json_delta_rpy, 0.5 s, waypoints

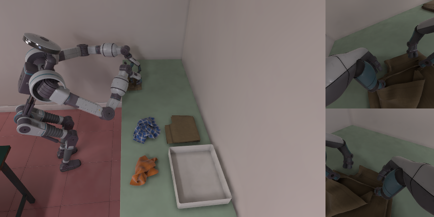R 839 -8 64, -2 36 -93, 93 -35 -15, 27, tips 21 34 153, 30 81 154, 6 81 155. L 894 140 64, -23 -16 -96, -92 36 16, 36, tips 21 -30 153, 30 -86 154, 6 -86 155. Base. Camera 188 -1650 1371, 38 62 -69, 88 -47 6

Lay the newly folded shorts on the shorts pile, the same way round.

{"right": {"position": {"x": 22.2, "y": -8.4, "z": 27.1}, "rotation": {"roll": -2.1, "pitch": -6.1, "yaw": -0.2}, "grip": 0.43, "thumb": {"thumb_x": -0.1, "thumb_y": -12.8, "thumb_z": 0.0}, "index": {"index_x": 0.0, "index_y": 11.6, "index_z": 0.0}, "middle": {"middle_x": 0.0, "middle_y": 11.6, "middle_z": 0.0}}, "left": {"position": {"x": 22.2, "y": -7.7, "z": 26.7}, "rotation": {"roll": -2.4, "pitch": -6.2, "yaw": 0.6}, "grip": 0.43, "thumb": {"thumb_x": 0.0, "thumb_y": 7.2, "thumb_z": 0.0}, "index": {"index_x": 0.0, "index_y": -8.0, "index_z": 0.0}, "middle": {"middle_x": 0.0, "middle_y": -8.1, "middle_z": 0.0}}, "base": {"forward": 0.1, "left": -0.1, "turn_left": 0.0}}
